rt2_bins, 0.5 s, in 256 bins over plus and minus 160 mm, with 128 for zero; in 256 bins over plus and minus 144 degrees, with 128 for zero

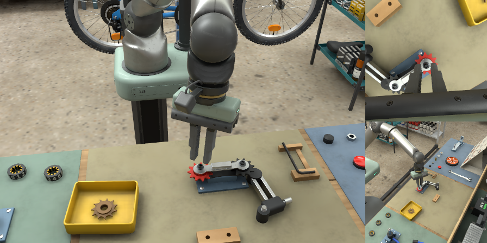R 634 76 954, 14 -9 -99, -51 -86 1, 15. Base. Camera 1128 -21 1426, -78 10 -62, 13 99 -1

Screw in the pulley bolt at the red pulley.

0 128 128 129 132 134 129 219 128 128 128
